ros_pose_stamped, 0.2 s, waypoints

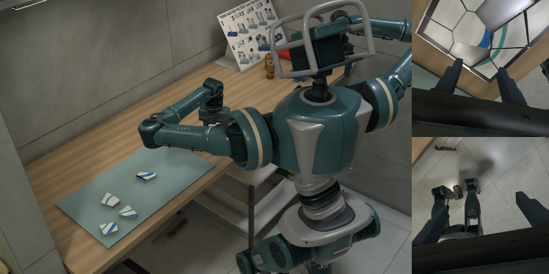R 293 -253 265, 0 0 -100, 0 -100 0, 110. L 421 165 59, 0 0 -100, -61 -79 0, 57. Base. Camera -832 646 1033, 76 -27 -59, -37 -93 -6
right_pose: {position: {x: 0.2927, y: -0.2530, z: 0.2647}, orientation: {x: -1.000, y: 0.000, z: 0.000, w: 0.001}}
right_gripper: {position: 0.1100}
left_pose: {position: {x: 0.4206, y: 0.1649, z: 0.0586}, orientation: {x: -0.947, y: 0.320, z: -0.001, w: 0.000}}
left_gripper: {position: 0.0566}
base: {forward: 0.0000, left: 0.0000, turn_left: 0.000}

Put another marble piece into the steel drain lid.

right_pose: {position: {x: 0.2925, y: -0.2526, z: 0.2649}, orientation: {x: -1.000, y: 0.000, z: 0.000, w: 0.000}}
left_pose: {position: {x: 0.4031, y: 0.2223, z: 0.0585}, orientation: {x: -0.967, y: 0.253, z: 0.001, w: 0.002}}
base: {forward: -0.0001, left: 0.0000, turn_left: 0.000}
